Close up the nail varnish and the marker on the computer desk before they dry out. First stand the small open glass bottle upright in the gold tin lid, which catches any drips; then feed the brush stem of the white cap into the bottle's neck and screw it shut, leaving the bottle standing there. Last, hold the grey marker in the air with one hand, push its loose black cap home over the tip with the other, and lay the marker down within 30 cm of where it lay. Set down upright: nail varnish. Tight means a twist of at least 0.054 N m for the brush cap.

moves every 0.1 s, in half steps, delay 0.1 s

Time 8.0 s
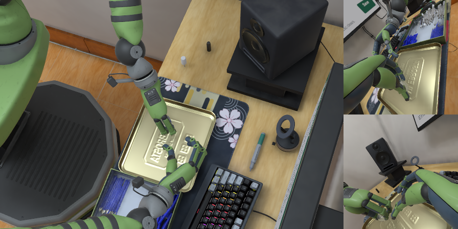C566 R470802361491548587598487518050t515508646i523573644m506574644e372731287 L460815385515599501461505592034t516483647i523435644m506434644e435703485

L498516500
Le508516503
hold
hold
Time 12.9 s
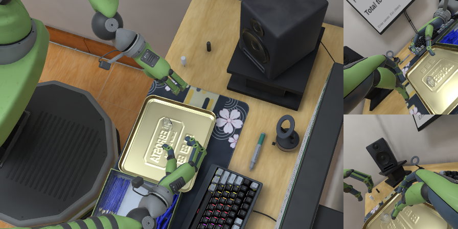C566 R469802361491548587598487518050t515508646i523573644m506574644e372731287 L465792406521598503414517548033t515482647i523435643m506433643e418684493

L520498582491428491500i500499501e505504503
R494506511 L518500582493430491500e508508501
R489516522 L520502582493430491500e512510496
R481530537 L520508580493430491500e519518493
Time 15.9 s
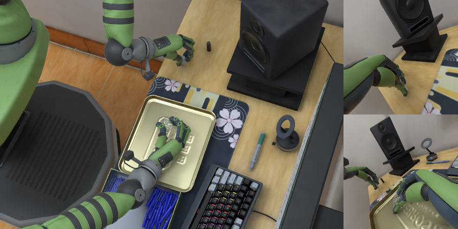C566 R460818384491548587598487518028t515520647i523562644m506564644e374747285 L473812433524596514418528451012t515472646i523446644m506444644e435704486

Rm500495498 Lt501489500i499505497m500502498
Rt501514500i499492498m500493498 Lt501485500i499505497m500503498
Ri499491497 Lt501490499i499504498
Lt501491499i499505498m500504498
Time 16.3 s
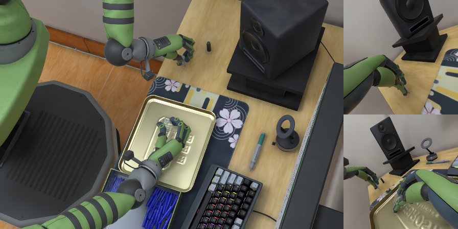C566 R460818384491548587598487518026t515523647i523562644m506564644e374747285 L473812433524596514418528451009t514470647i523447643m506443644e435704486

Lm500505498
hold
hold
L500470498509498505500e495488495
L501440496518498510500e484468488
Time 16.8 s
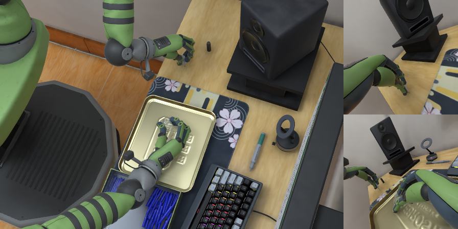C566 R460818384491548587598487518025t515522647i523562643m506564644e374747285 L473812433524596514418528451010t514470646i523447643m506444644e435704486

L498406486522510511500e466442489
L492394475524528511500e453426495
L483400452520550509500e449428499
L476420431517564506500e457440498
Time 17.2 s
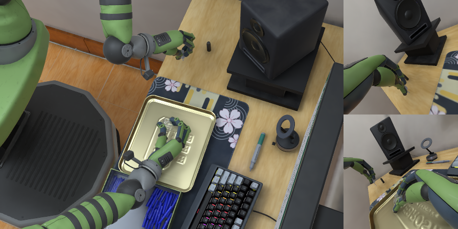C566 R460818384491548587598487518025t515522647i523562643m506564644e374747285 L473798431520595524412528460010t514470646i523447643m506444644e429693485

L471448413510572502500e469460498
L467472402506576499500e482476499
L465488398498580500500t502489500e487488508
L464494396490582501500t502488500i498506498m500506498e489494522
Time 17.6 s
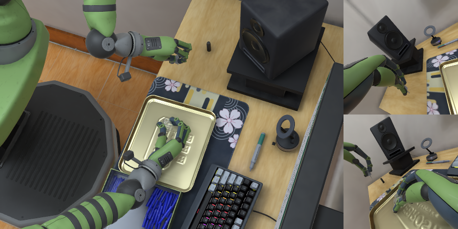C566 R460818384491548587598487518025t515522647i523562643m506564644e374747285 L469790417527594520404528500010t514470646i523447643m506444644e424688484

L465496398484584504500t502486499i498507497e489500538
L467500400479582507500e497510545
L469510397475576510500i499508497m500506497e512530541
L471524399474566514500e531552532
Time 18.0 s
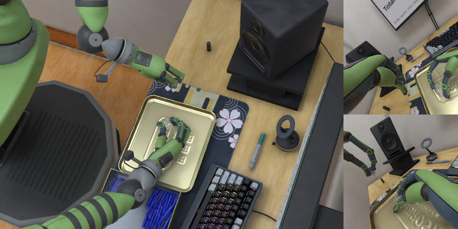C566 R460818384491548587598487518025t515522647i523562643m506564644e374747285 L464790399530595500413527541009t515469646i523447643m506444644e424688490

L476542421479546511500e545568516
L484552450e549570503
L491542477e536552497
Rt502513500i499492498 Le522530497
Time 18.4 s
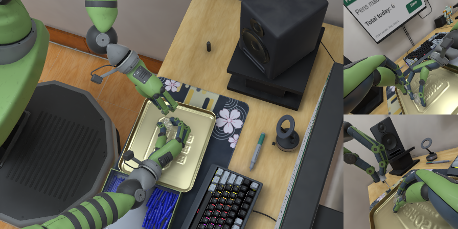C566 R460818384491548587598487518026t515522647i523562643m506564644e374747285 L460796385522596484424528559009t515469646i523447643m506444644e430698491

L498508498
hold
hold
hold
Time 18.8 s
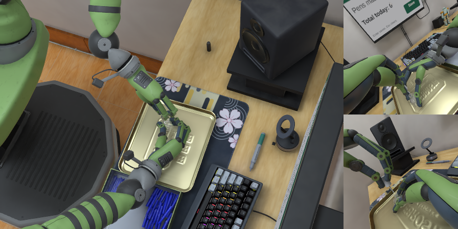C566 R460818384491548587598487518026t516522647i523562644m506564644e374747285 L460798385522596483424528559009t515469646i523447643m506444644e431699491

L500506502504500497500
L500512502507500495500
L500518502507500493500
L498518502
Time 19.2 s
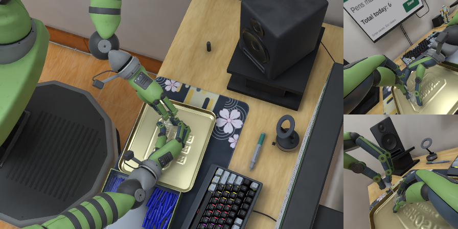C566 R460818384491548587598487518026t516522647i523562644m506564644e374747285 L460800385524596485425528559009t515469646i523447643m506444644e432700489

L498520502502500498500
L498520500500496500500
L498516498500476500500e522526470
L497512494500450500500e529530437
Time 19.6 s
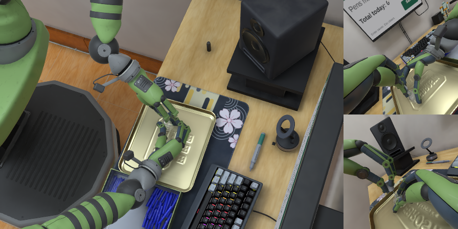C566 R460818384491548587598487518026t516522647i523562644m506564644e374747285 L460803385525596487423528557009t515469646i523447643m506444644e434703488

L497508490500424500500e536534400
L496508488500404500500e539544369
L496508488502394500500e535552351
L495510491502392500500e529562354
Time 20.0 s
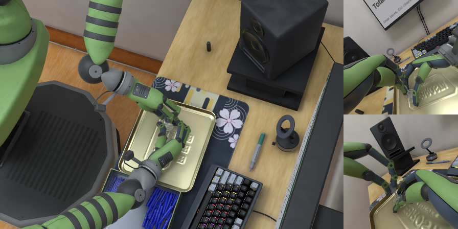C566 R460818384491548587598487518026t516522647i523562644m506564644e374747285 L460805384528596499405528515009t515469646i523447643m506444644e440710470

L495508493504402499500e515548368
L495506495504420499500e499522387
L497506496504448497500e490498417
L498508498502472498500e486486443
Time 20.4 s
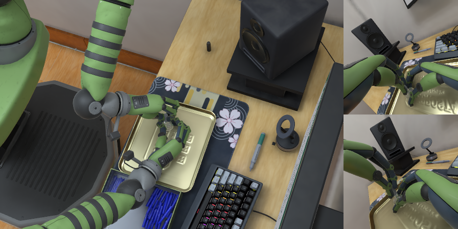C566 R460818384491548587598487518026t516522647i523562644m506564644e374747285 L460807384525596513409528470009t515469646i523447643m506444644e441715452

L500510498e489486469
L500510500e491488481
Le494492489
hold
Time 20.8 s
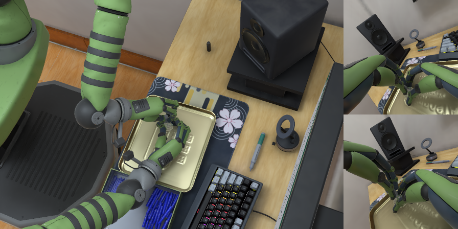C566 R460818383491548587598486518026t515522647i523562644m506564644e374747285 L460808384525596514410528466009t515469646i523447643m506443644e440712447

hold
hold
L497504505500522500500t502485499m500508496
L497504507500546500500t502483499i498509496
L498504510500580500500t502482499i498510496m500509496e494462586
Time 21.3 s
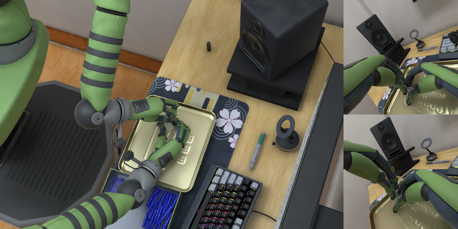C566 R460819383491548587598486518026t515522647i523562644m506564644e374747285 L460808384526596513409528470009t515469646i523447643m506444643e439710449

L498504514500606500500e490454623
L498504516500624500500e482452652
L498504516500630500500e474458664
L498504516500628500500e469470660
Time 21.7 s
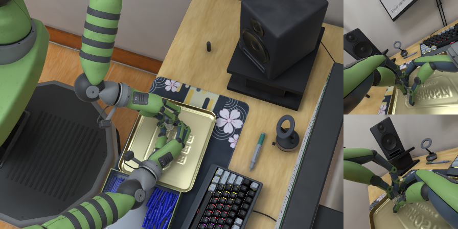C566 R460818383491548587598486517025t515523647i523562644m506564644e374747285 L460808384529596497407528524008t515470646i523448643m506444643e436702470

L500504516500624500500e469488648
L502504514500620500500e475510631
L504504514500618500500e487534615
L506504511500614500500
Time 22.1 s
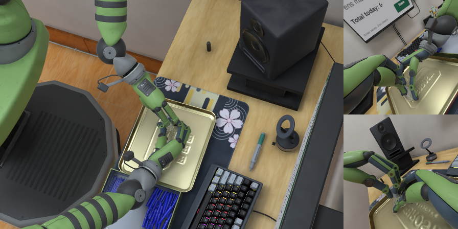C566 R460818383491548587598486517025t515523647i523562644m506564644e374747285 L460808385520596480443528577008t515470646i523449643m506444643e432700491

L508504511500614500500
L510504511500612500500i498508497
L511504508500612500500
L511504506500612500500e548604485
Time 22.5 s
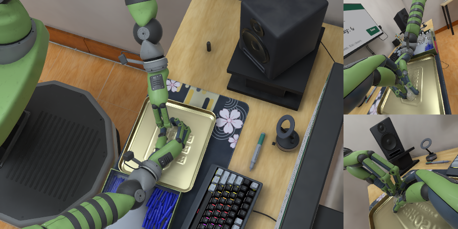C566 R460818383491548587598486517025t515523647i523562644m506564644e374747285 L461808385505596473500527596008t515470646i523448643m506444643e435713501

L511504504500606500500e550592454
L508504501500592500500e547576434
L506504501500568502500e534556442
L502504500500540502500
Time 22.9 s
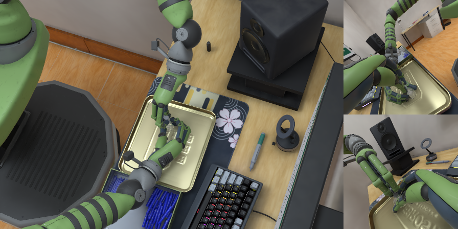C566 R460818383491548587598486517025t515523647i523562644m506564644e374747285 L462808386490596474552528581008t516469646i523448643m506444643e442725494

hold
hold
hold
L498504502
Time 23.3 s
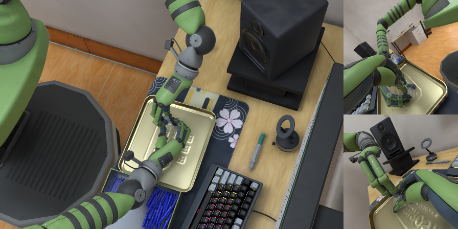C566 R460818383491548587598486517025t515523647i523562644m506564644e374747285 L462808386486596475561528574008t516469646i523448643m506444643e443727491

Lt501486499i499507497m499506497
Lt500495500i500502499m500502499
Lt500501500i500499500m500499500
Lt500502500
Lt500502500i499498500m500499500
Lt500502501i500498500m500498500
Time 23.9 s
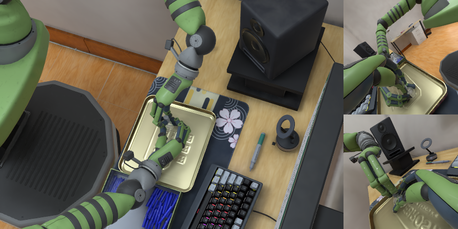C566 R460818384491548587598487517025t516523647i523562644m506564644e374747285 L462809386486596476561528574012t516471646i524446644m506442644e443727491

Lt500507501i500494500m500494500
L498498500t500509500i500493500
Lt500506499i500495500m500498500
Li500499500m500502500
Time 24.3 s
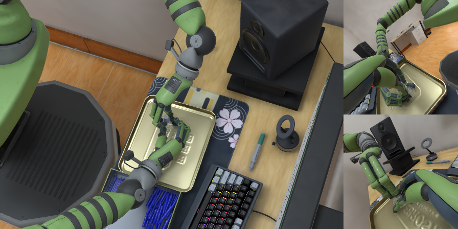C566 R460818384491548587598487518025t516523647i523562644m506564644e374747285 L462809386486596476561528574026t515478647i523439644m506437644e443727491

L498498500500496498500
L496496501500480498500
L494496501500458500500t499501500
L490496501500430500500
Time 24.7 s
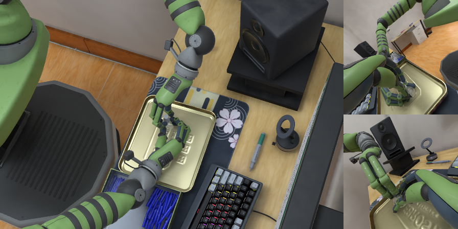C566 R460818384491548587598487518025t516522647i523562644m506564644e374747285 L462809386488596475557528578024t516478647i523439644m506439644e441725494

Rt500513500i499493498m499493497 L488496502500408500500
L486498502500396500500
L486498500498392498500
R498500500 L486498500498390498500
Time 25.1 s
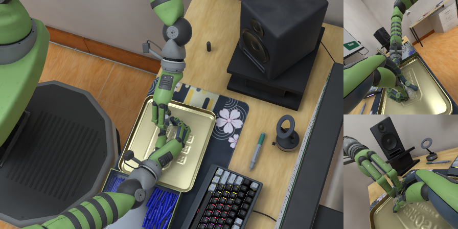C566 R460818384491548587598487518025t515523647i523562644m505564644e374747285 L461809386500596473513527595025t515479647i523439644m506439644e435713501

L488498498498390498500e476414449
L490498498500388498500e489426423
L491498495500388498500e502450403
L491500495502386500500e515472385
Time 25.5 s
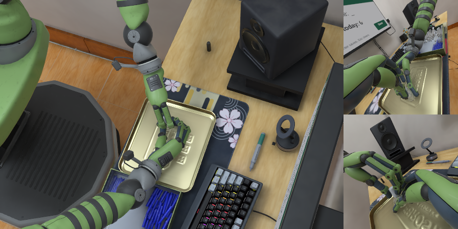C566 R460818384491548587598487518025t515523647i523562644m505564644e374747285 L460809385516596477455528585025t515479647i523439644m506439644e432700491

L491500495502382500500e525496365
L491500493502376500500e532516348
L493500491504370499500e532536334
L492498489504368499500e528550330
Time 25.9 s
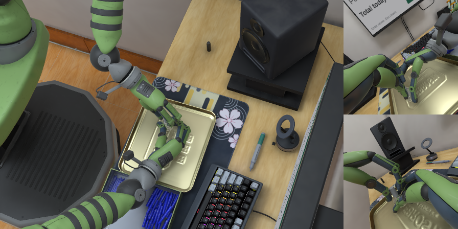C566 R460818384491548587598486518025t515523647i523562644m505564644e374747285 L461809385526596491412528538025t515479647i523439644m506439644e436701470

L492498489506378499500e520556347
L493498491506398499500
L495498493504428499500t500495500i500505500m500505500
hold
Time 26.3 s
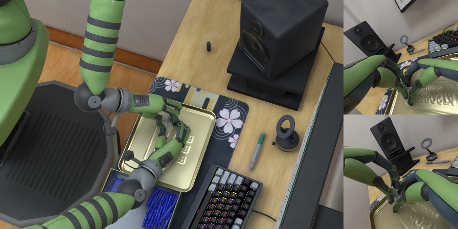C566 R460818384491548587597486518025t515523647i523562644m505564644e374747285 L460809384526596510407528477025t515479647i523439644m506439644e439709449

L497498496502482500500t500495500i500505500m500505500
Lt500495500i500505500m500505500
Lt500495500i500501500m500501500
L498500500i500499500
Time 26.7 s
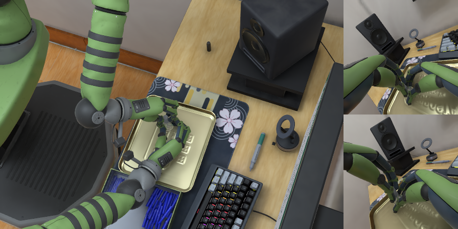C566 R460818383491548587597486518025t515522647i523562644m505564644e373747285 L460808384524596514410528466013t515473647i524445644m506445644e438710446

Li499503499m500503499
Lt501491500i498509497m500506498
Lt501483499i497514495m499509496
Lt501481499
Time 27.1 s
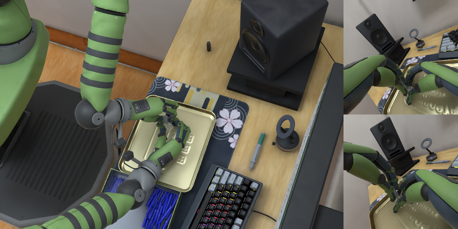C566 R460818383491548587597486518025t515522647i523562644m505564644e373747285 L460809384524596514410528466011t515471647i523446644m506445644e438710446

L498500502500512500500t501488500i499508497m500505498
L497500505500532500500
L497502508500560498500e499474563
L498502510498592500500t502487499i498509496m500506497e493460602
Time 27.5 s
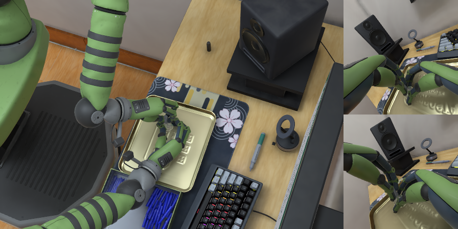C566 R460818383491548587597486518025t515522647i523562644m505564644e374747285 L460809384526596512407528475009t514471647i523447644m506445644e438708450

L498502512498614500500t502484499i498510496m500507497e488456635
L498500514498628500500t502482498i498511495e477452657
L498502514500630500500i498510496e471462660
L500502514500626500500e470480652
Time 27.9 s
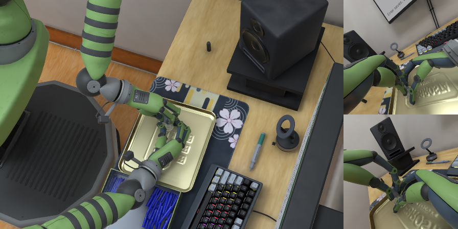C566 R460818383491548587598486517025t515523647i523562644m505564644e374747285 L460809384528596495410528533009t514471647i524448643m506446644e435700472

L502500514500622500500
L504500514498618500500
L506500511498614500500
L506502511500612500500
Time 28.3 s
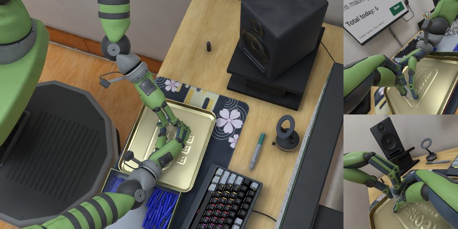C566 R460818383491548587598486517025t515522647i523562644m505564644e374747285 L460809385519596479450528582009t514471646i523449643m506446644e431701492

L507502509500612500500
L511500508500612500500e535610543
L513502508500612500500
L513500504500608500500
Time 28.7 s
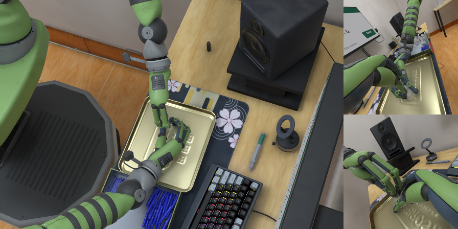C566 R460818383491548587598486517025t515522647i523562644m505564644e373747285 L461809386503596472508527596009t514471646i523448643m506446644e436716501

L510500502500598502500
L508500499500580502500
L504500499500552502500
L502500500
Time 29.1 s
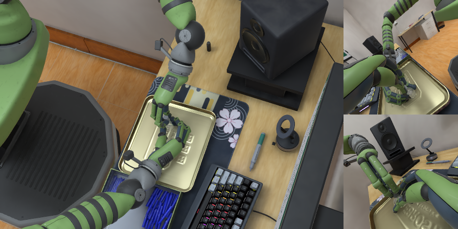C566 R460818384491548587598486518025t515522647i523562644m505564644e374747285 L462809386488596474555528579009t514470646i523448643m506445644e442728494

hold
Lt503482499m499508496
hold
hold
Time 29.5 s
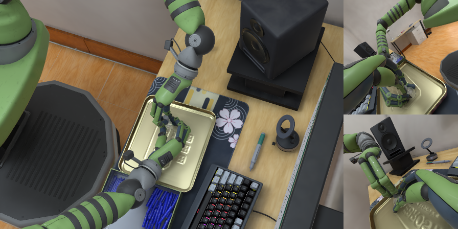C566 R460818384491548587598486518025t515522647i523562644m505564644e374747285 L462809386486596475561528574009t514470646i523448643m506445644e443729492

Lt502492500i499505498m500504498
Lt500501500i500501500m501500500
Lt500501500i500499500m501499500
Lt500502500i500498500m500498500
Lt500502500m500498500
Lt500503500i500498500m500498500
Lt500507500i499493500m500494500
Li499493499
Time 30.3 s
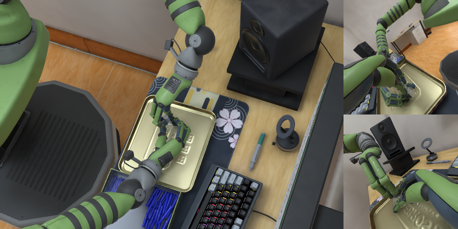C566 R460818384491548587598486518025t515522647i523562644m505564644e374747285 L462809386486596475561528574016t514474647i524444644m506441644e443729492

Li499496500m500498499
Li500499500
L498498500500490500500m500502500
L494496501500470500500t501500500
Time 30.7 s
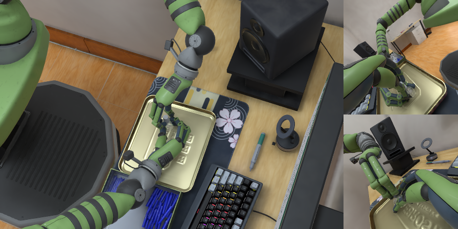C566 R460818384491548587598486518025t515522647i523562644m505564644e374747285 L462809386486596475560528575026t514479647i523439644m506438643e443728492

L492496501500444500500
L490496501500418500500
L488498502500402500500
L486498502500392500500
